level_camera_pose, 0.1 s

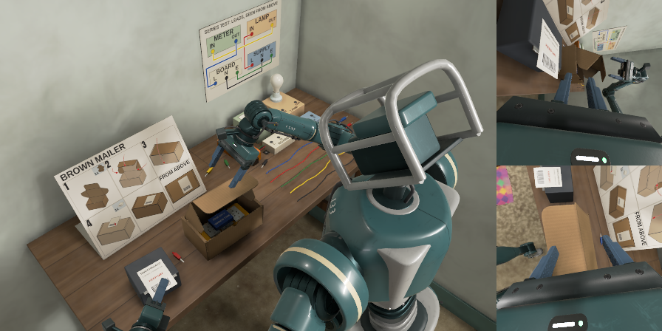R -87 811 852, -49 85 -20, -65 -20 73, 82. L -238 932 556, 15 13 98, 38 -92 6, 29. Base. Camera 1072, -1 68 74, 100 2 0
R478703463451585480435480573082 L441733389515513598538408506029 B500500500

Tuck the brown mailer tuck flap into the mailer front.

L439733386510512599524403509029
